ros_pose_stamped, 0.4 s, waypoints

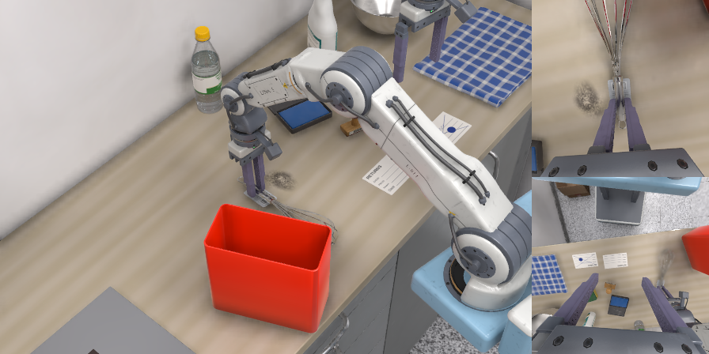R 601 49 323, 0 0 -100, 0 100 0, 80. L 773 295 19, -9 -1 -100, -10 99 0, 15. Camera -133 914 1215, 56 -40 -73, -61 -79 -3
right_pose: {position: {x: 0.6012, y: 0.0488, z: 0.3225}, orientation: {x: 0.000, y: -1.000, z: 0.000, w: 0.000}}
right_gripper: {position: 0.0800}
left_pose: {position: {x: 0.7732, y: 0.2954, z: 0.0186}, orientation: {x: 0.050, y: -0.998, z: 0.003, w: 0.043}}
left_gripper: {position: 0.0147}

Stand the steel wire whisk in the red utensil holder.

right_pose: {position: {x: 0.6011, y: 0.0487, z: 0.3227}, orientation: {x: 0.000, y: -1.000, z: 0.000, w: 0.000}}
left_pose: {position: {x: 0.7731, y: 0.2956, z: 0.0620}, orientation: {x: 0.044, y: -0.999, z: 0.003, w: 0.025}}
left_gripper: {position: 0.0001}
